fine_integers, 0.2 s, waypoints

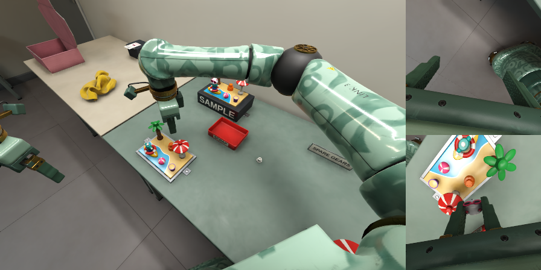R 543 -52 121, 0 1 -100, 100 -1 0, 27. L 492 297 132, -1 0 -100, -55 -84 1, 110. Base. Head -20 50. Camera 179 -26 495, 60 -22 -77, -34 -94 0
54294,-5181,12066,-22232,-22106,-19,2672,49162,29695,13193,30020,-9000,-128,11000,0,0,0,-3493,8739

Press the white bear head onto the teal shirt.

54550,71,11905,-19070,-24931,-179,0,49156,29628,13200,30041,-8992,-134,11000,19,15,4,-3491,8740
